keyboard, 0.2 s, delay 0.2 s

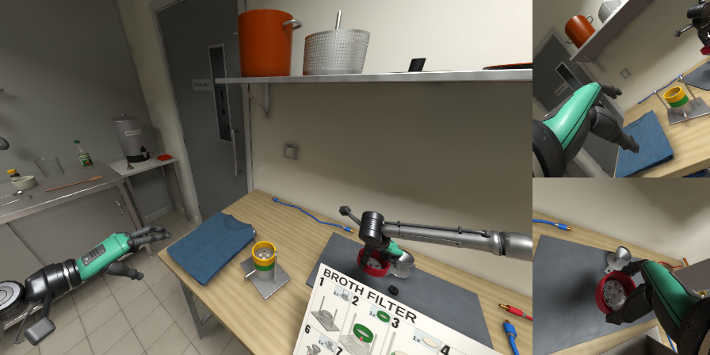R 354 513 396, 0 100 1, 92 0 39, 83, tips 15 -1 125, 24 96 125, 6 97 125, -10 43 56, -22 42 51. L -302 398 323, 41 74 53, -46 67 -58, 96, tips 15 12 123, 24 -105 124, 6 -106 125, -10 -40 66, -21 -39 60. Base. Camera 683, 0 46 89, 100 0 0

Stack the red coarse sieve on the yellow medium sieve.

R> a45 r11 w9 q4 x14
